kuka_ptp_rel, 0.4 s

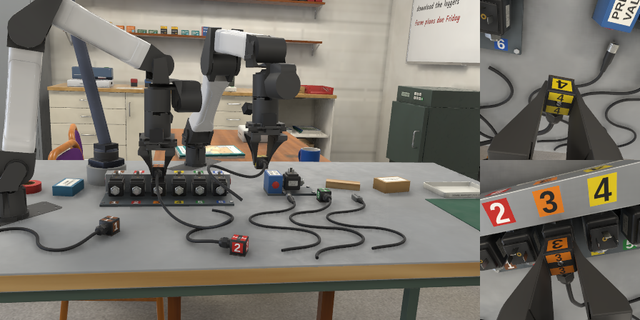R joints 55 7 109 64 90 105, 203 -20 68, 0 0 -100, 76 65 0, 27. L joints 32 37 59 80 90 -17, 410 99 105, 6 -3 -100, 75 66 2, 27. Camera 904 -769 331, -52 82 -22, 84 54 4

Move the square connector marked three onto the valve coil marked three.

R: PTP_REL {A1 0.00, A2 -0.05, A3 -0.45, A4 0.28, A5 0.21, A6 0.16}
R: GRIP(41.0)
L: GRIP(17.3)
